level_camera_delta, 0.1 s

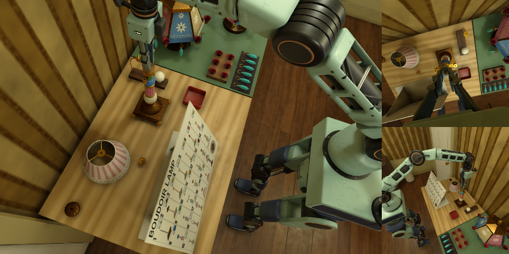R -67 611 509, -1 100 0, 30 0 95, 17. Base. Camera 929, 10 90 42, 99 -11 0

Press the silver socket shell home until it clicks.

R500525500499500498500
